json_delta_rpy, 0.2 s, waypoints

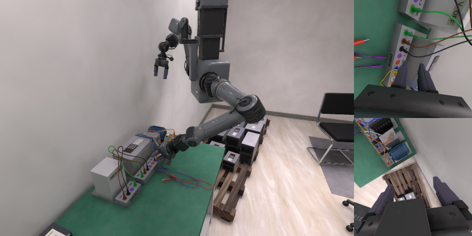R 312 -185 482, 18 5 -98, 61 -79 7, 94. L 409 374 160, 64 -42 -64, 62 -22 76, 25. Base. Camera 417 1217 817, -14 -88 -45, -99 17 -2

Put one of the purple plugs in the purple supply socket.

{"right": {"position": {"x": 0.1, "y": -0.1, "z": 0.9}}, "left": {"position": {"x": -13.3, "y": -18.0, "z": -5.0}, "rotation": {"roll": -8.5, "pitch": 26.3, "yaw": 24.2}}}
